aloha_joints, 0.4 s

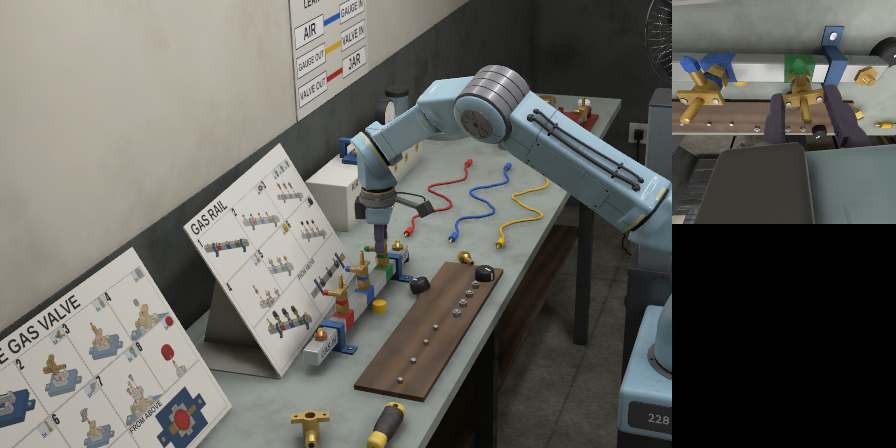R joints 89 53 -29 76 9 67 -65, -100 -601 100, -1 0 -100, -97 -23 1, 39. Torso joints 531. Base. Camera 1588 69 925, -84 -38 -39, -39 92 -5
[1.556, 0.931, -0.506, 1.327, 0.155, 1.168, -1.130, 0.54, 0.531, 0.000, 0.000, 0.000]

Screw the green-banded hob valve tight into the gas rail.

[1.530, 0.959, -0.567, 1.298, 0.200, 1.217, -0.926, 0.01, 0.531, 0.000, 0.000, 0.000]
